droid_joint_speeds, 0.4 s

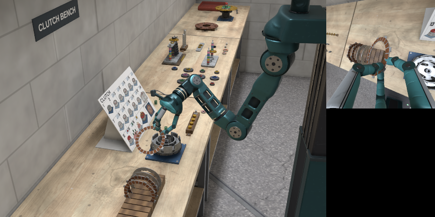R joints 21 15 119 67 -91 121, 523 10 1078, 47 33 -82, -34 -78 -52, 13, tips 0 -1 147, 19 11 153, -19 11 153. Torso joints 760. Base. Camera 304 1362 1905, 13 -87 -47, -99 -13 -2

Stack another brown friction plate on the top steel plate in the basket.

[0.72, -0.10, -0.58, 0.58, 0.02, -0.43, 0.89, 0.000, 0.000, 0.000, 0.000, 0.000, 0.000, 0.000, 0.000, 0.000, 0.000, 0.000, 0.000, 0.000]
